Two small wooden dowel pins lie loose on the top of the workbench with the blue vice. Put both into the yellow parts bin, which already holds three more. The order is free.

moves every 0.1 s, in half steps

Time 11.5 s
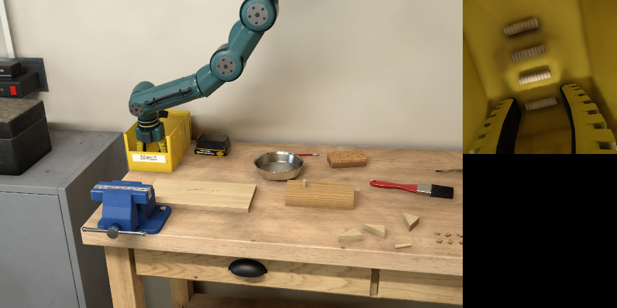C524 R436677650502599513598500482055e499590617

R499484498
R499462496
R499434491
R498410487
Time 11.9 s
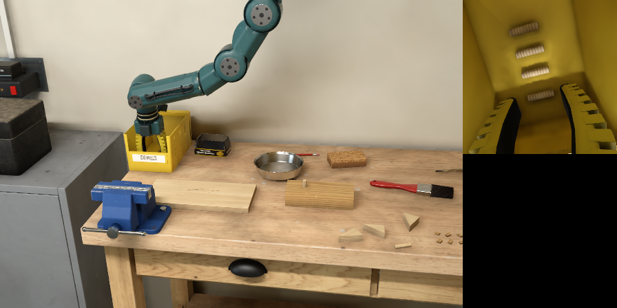C524 R436669649502599513598500482055e502591616

R496396484
R497392482501498498500
R501396475501486496500
R505408462500472492500
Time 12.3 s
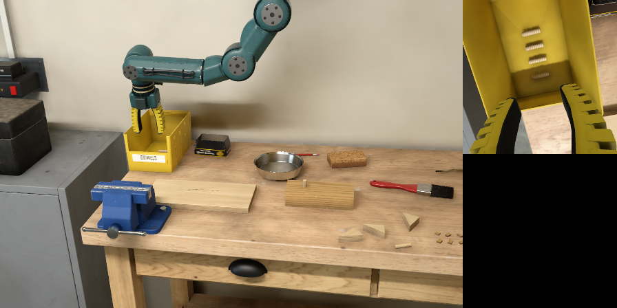C524 R436646644501599514599501487055e507589614

R514442435497464491500
R521474410492462493500
R531498399489464495500
R531506399487464496500
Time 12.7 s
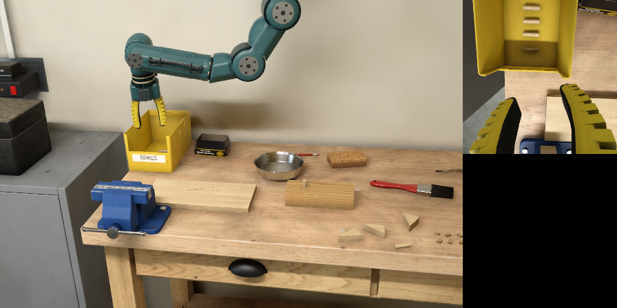C524 R440638627502599511599497514055e513589612

R533510399487462496500
R533510397489462496500
R537510398488464498500
R539510401488464498500
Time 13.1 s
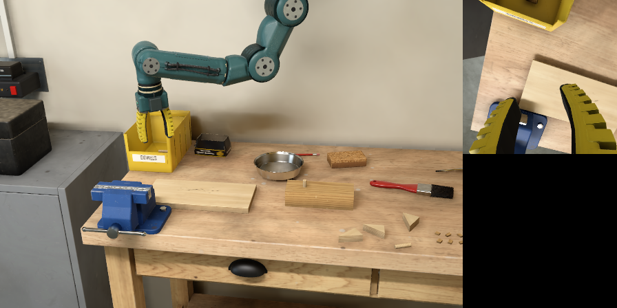C524 R448639605502600504591497541055e521590611

R542512402488462498500
R545510401487462500500
R548510404487462500500
R549510406487462502500
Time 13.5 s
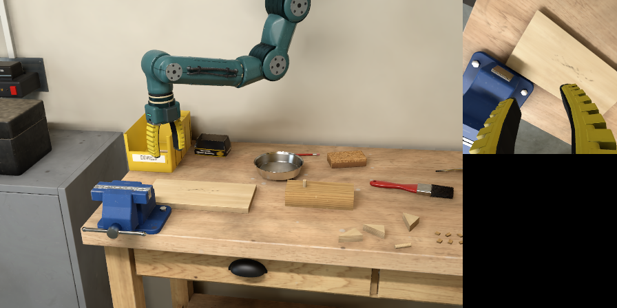C524 R457641584501600497576501565055e526590613

R555512408487464502500
R560512412487464502500
R566510415487462502500
R571510419489462503500
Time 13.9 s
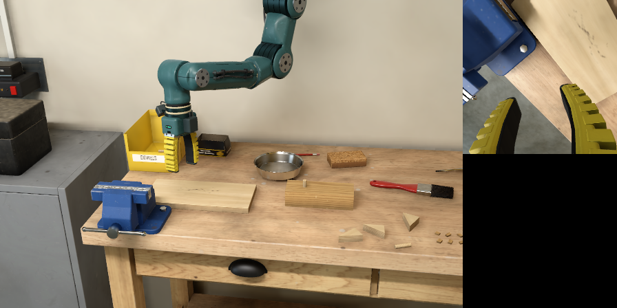C524 R470644565501599489555509583055e529590617

R575510425488464505500
R580510428488464507500
R586510436488462507500
R590512444488462505500
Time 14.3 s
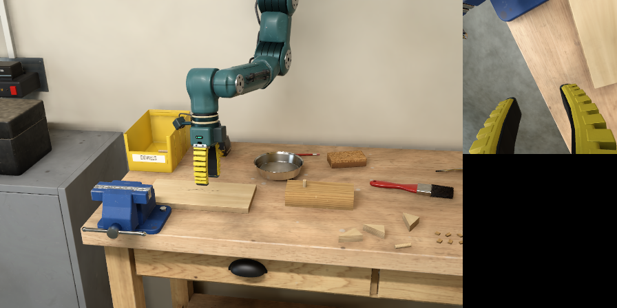C524 R487645550500598482529518594055e529590623

R595512450488464505500
R598510454488464507500
R600510461489464509500
R600510466489464509500
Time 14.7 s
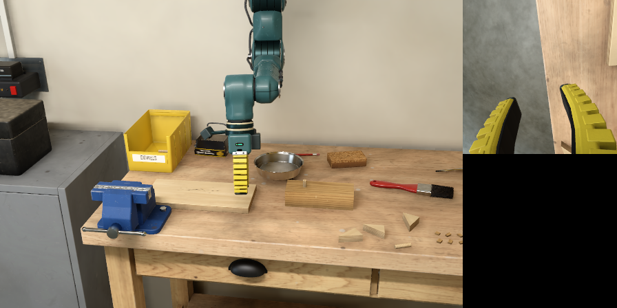C524 R508648540499597474502526597055e525590628

R602510473489464509500
R605510480489464509500
R607512487491464510500
R610510490495464511500
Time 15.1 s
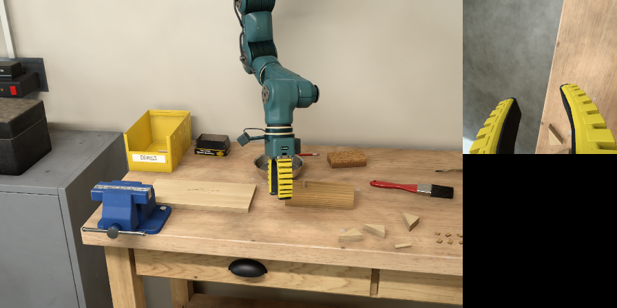C524 R530650535499594467474531591055e519590628

R611510494496462511500
R612510497496462511500
R609512500496464511500
R609512498496464511500
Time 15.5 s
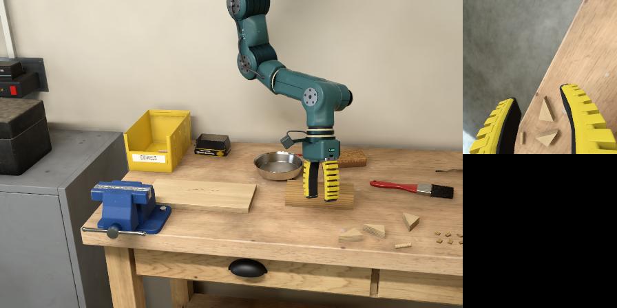C524 R554652534498593464448530580055e519592620

R610516496496464511500
R609518492496464511500
R607522487498464514500
R606524482498464514500
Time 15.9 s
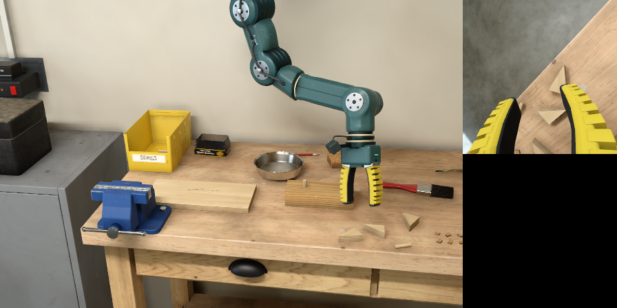C524 R577656533498592462425524562055e529593610

R599526478498466512500
R585530476498468512500
R561524479497476510500
R538516486499484504500
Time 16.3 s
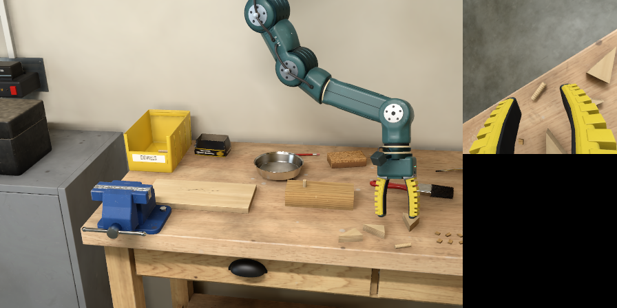C524 R596661528498591459412517543055e544591601

R514510494
R506502495
R500500500500500500500
hold
R500502500500498500500
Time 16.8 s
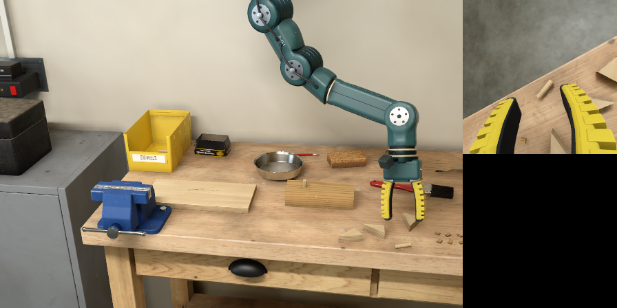C524 R598662527499591459410517540055e546590599

R501506498499492502500
R499512496499484504500
R500518494500474508500
R500520492499470510500
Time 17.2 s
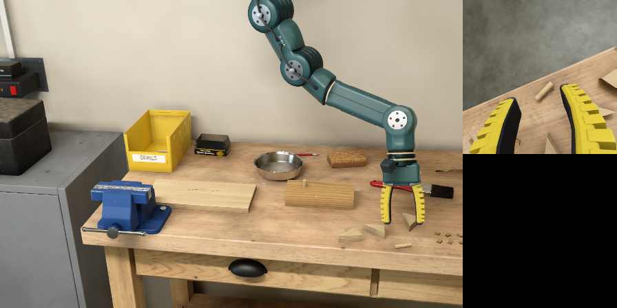C524 R598665526500591459405513529055e547590599

R500520492498468508500
R498522493500466508500
R498524493499466510500
R503520490497468510500
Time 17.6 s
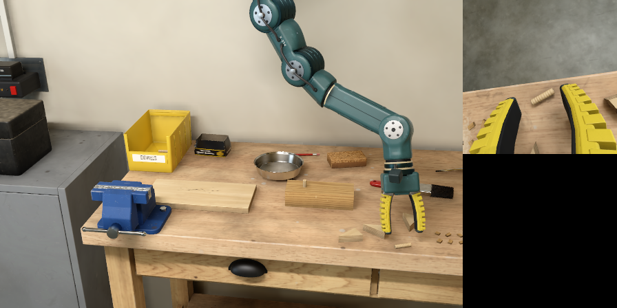C524 R598670524504591459400507504055e547590598

R500522492497468510500
R500522494498470508500
R502522494498478506500
R500524494499488504500
